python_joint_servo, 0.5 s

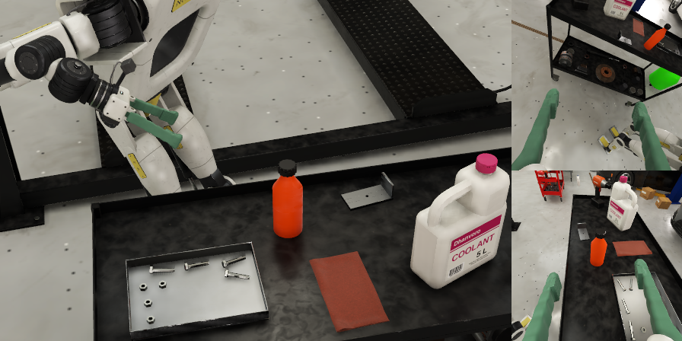R joints 130 117 -78 133 -57 24 -106, 409 -480 1256, 70 46 -55, 65 -73 22, 124. L joints 77 110 -43 117 -49 42 -91, 430 483 1248, 44 -60 -67, -66 -72 22, 124. Torso joints 501. Camera 1350 -1566 2253, -43 65 -62, 85 53 -3
right.servo_j([2.274, 2.035, -1.360, 2.318, -0.993, 0.419, -1.843])
right.gripper.move(0.124)
left.servo_j([1.343, 1.919, -0.744, 2.043, -0.848, 0.738, -1.583])
left.gripper.move(0.124)
torso.move(0.501)

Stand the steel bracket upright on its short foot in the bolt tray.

right.servo_j([2.234, 1.700, -1.555, 2.268, -0.818, 0.179, -1.715])
left.servo_j([1.344, 1.911, -0.763, 2.041, -0.847, 0.727, -1.591])
torso.move(0.507)
